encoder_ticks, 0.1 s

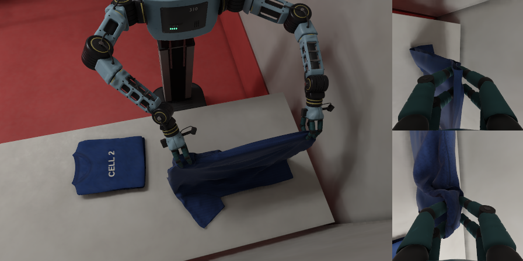R joints 109 29 -124 83 72 -32 70, 690 -117 340, 69 22 -69, 72 -7 69, 0, tips 18 -8 132, 19 7 133, -19 7 132, -19 -5 132. L joints 89 61 -94 71 -93 40 10, 690 423 339, 71 -8 -70, 71 0 71, 0, tips 19 5 132, 19 -10 132, -19 0 129, -19 14 130. Torso joints 840. Base. Camera 962 -187 1362, -36 13 -93, 22 97 5
3286,2383,637,2992,2868,1689,2844,0,18,-8,132,19,7,133,-19,7,132,-19,-5,132,3058,2744,976,2856,991,2498,2162,0,19,5,132,19,-10,132,-19,0,129,-19,14,130,840,0,0,2048

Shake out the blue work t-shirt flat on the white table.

3280,2376,640,2973,2882,1691,2827,0,19,19,114,19,-32,103,-19,-30,103,-19,32,103,3055,2729,979,2834,998,2497,2152,0,19,-22,115,19,30,104,-19,29,105,-19,-18,111,841,-3,0,2048
